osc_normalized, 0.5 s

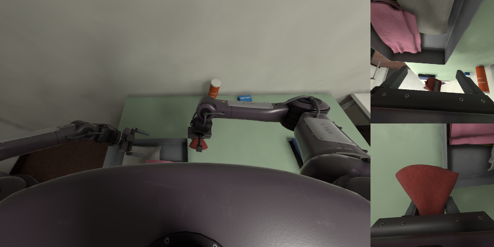R 370 -68 192, 10 0 -100, 1 100 0, 44. L 332 217 198, -1 -74 -67, 100 -1 0, 110. Base. Head 0 62. Camera 120 0 842, 47 0 -88, 0 -100 0

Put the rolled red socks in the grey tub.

[-0.001, 0.004, 0.001, 0.000, 0.000, 0.000, 0.20, -0.001, 0.004, -0.001, 0.000, 0.000, 0.000, -1.00, -0.014, 0.100, 0.001, 0.000, 0.000]
